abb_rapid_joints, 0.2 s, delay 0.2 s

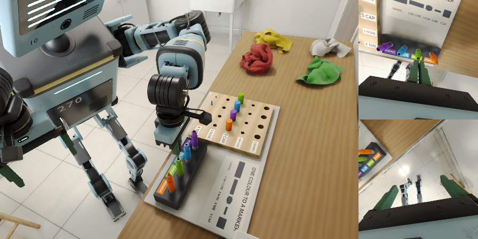R joints 150 42 -89 104 -65 103 -115, 461 -196 290, 0 0 -100, 0 -100 0, 110. L joints 141 20 -101 81 108 -89 83, 566 88 183, 0 1 -100, 41 -91 0, 4. Torso joints 337. Base. Camera 910 -143 702, -58 42 -70, 66 75 -9
T_ROB_R: MoveAbsJ [149.9,42.2,-89.2,104.1,-64.6,103.4,-114.9], vmax, fine, tool0;
T_ROB_R: g_MoveTo 110.0;
T_ROB_L: MoveAbsJ [140.7,19.7,-100.8,80.7,107.9,-89.0,83.1], vmax, fine, tool0;
T_ROB_L: g_MoveTo 4.1;
Set_torso [336.8];
Set_base [0.0,0.0,0.0];

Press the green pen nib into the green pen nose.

T_ROB_L: MoveAbsJ [138.5,20.0,-101.5,82.0,106.0,-87.1,83.8], vmax, fine, tool0;
T_ROB_L: g_MoveTo 0.5;
